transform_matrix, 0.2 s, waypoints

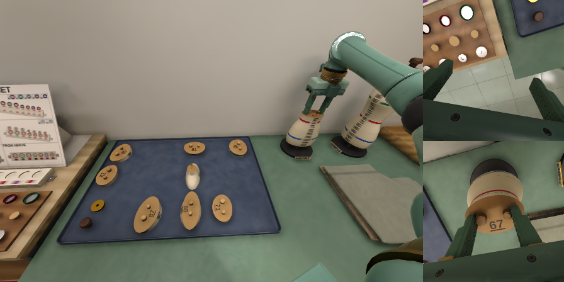R 502 -609 204, 1 1 -100, -36 -93 -1, 49. L 518 386 262, 0 0 -100, -78 -62 0, 110. Base. Camera 168 -33 521, 69 -29 -66, -39 -92 0
right matrix: 0.931 -0.365 0.011 0.502 -0.365 -0.931 0.008 -0.609 0.007 -0.012 -1.000 0.204; gripper: 0.049
left matrix: 0.621 -0.784 -0.004 0.518 -0.784 -0.621 0.000 0.386 -0.003 0.003 -1.000 0.262; gripper: 0.110
base: 0.000 0.000 0.000

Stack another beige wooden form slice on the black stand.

right matrix: 0.931 -0.366 0.012 0.503 -0.366 -0.931 0.010 -0.609 0.008 -0.014 -1.000 0.202; gripper: 0.043
